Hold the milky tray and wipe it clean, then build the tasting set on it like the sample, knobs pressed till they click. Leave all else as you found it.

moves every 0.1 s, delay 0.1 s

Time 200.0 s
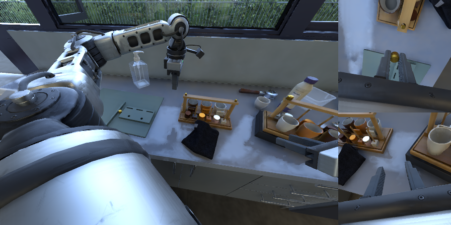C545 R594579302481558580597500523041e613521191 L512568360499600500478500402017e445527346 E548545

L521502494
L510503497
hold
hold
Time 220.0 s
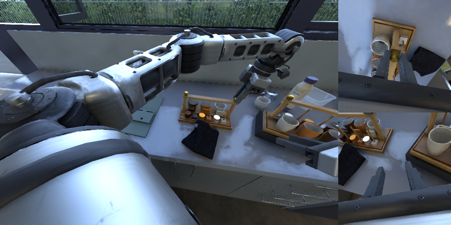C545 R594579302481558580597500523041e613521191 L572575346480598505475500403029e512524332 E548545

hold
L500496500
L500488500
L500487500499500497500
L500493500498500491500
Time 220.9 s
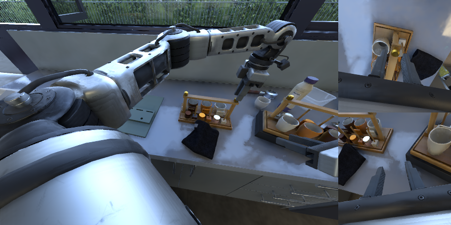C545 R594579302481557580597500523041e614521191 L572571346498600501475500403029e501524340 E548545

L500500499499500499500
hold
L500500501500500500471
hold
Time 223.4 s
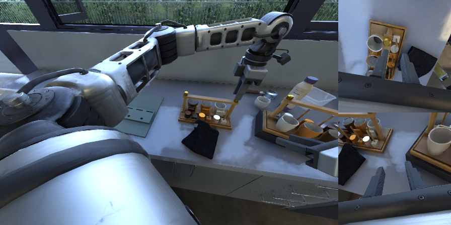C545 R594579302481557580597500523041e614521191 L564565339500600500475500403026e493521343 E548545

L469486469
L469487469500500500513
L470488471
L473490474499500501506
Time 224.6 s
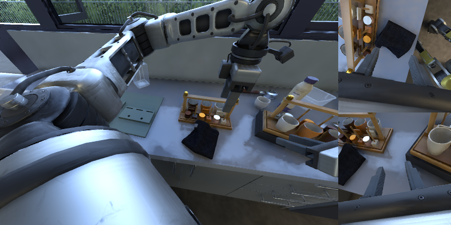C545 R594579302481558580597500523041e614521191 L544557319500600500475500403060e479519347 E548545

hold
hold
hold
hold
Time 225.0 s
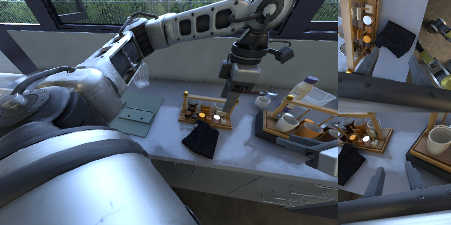C545 R594579302481558580597500523041e613521191 L544557319500600500475500403060e479519347 E548545

hold
hold
hold
hold
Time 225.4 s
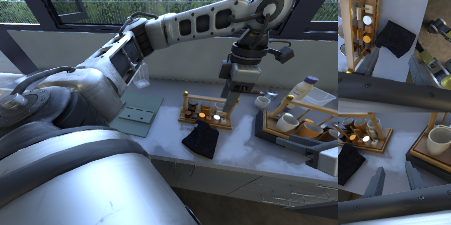C545 R594579302481557580597500523041e613521191 L544557319500600500475500403060e479519347 E548545

done
